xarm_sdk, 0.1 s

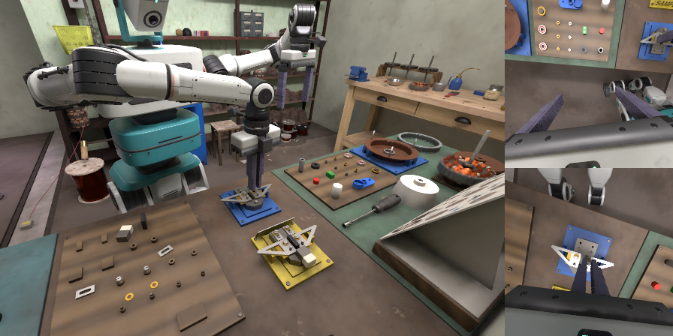R 437 101 56, 0 0 -100, 7 100 0, 10. L 315 401 219, 0 0 -100, 0 -100 0, 128. Base. Camera 832 -282 444, -62 59 -52, 68 74 2
right.set_servo_cartesian([437.4, 101.5, 56.0, 179.8, -0.1, 176.0])
right.set_gripper_position(64)
left.set_servo_cartesian([315.5, 400.8, 218.7, 180.0, 0.0, 0.0])
left.set_gripper_position(850)
base.move(0.0, 0.0, 0.0)

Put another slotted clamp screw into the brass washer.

right.set_servo_cartesian([437.4, 101.5, 54.0, 179.9, -0.1, 176.0])
right.set_gripper_position(45)
base.move(-0.1, 0.0, 0.0)
